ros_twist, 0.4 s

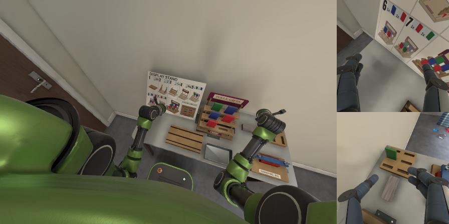R 581 -480 180, 32 -66 -69, -90 -45 1, 64, tips 0 -41 146, 12 39 147, -12 41 147. L 501 228 111, 47 33 -82, 57 -82 0, 126, tips 0 75 145, 12 -74 147, -12 -74 147. Base. Camera 98 20 808, 49 16 -86, 30 -95 0

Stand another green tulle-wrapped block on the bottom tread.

right_twist: {linear: {x: 0.118, y: -0.194, z: -0.060}, angular: {x: -0.01, y: -0.03, z: -0.69}}
right_gripper: {position: 0.064}
right_thumb: {thumb_x: 0.000, thumb_y: 0.000, thumb_z: 0.000}
right_index: {index_x: 0.000, index_y: 0.000, index_z: 0.000}
right_middle: {middle_x: 0.000, middle_y: 0.000, middle_z: 0.000}
left_twist: {linear: {x: 0.000, y: 0.000, z: 0.000}, angular: {x: 0.00, y: 0.00, z: 0.00}}
left_gripper: {position: 0.126}
left_thumb: {thumb_x: 0.000, thumb_y: 0.000, thumb_z: 0.000}
left_index: {index_x: 0.000, index_y: 0.000, index_z: 0.000}
left_middle: {middle_x: 0.000, middle_y: 0.000, middle_z: 0.000}
cmd_vel: {linear: {x: 0.000, y: 0.000}, angular: {z: 0.000}}
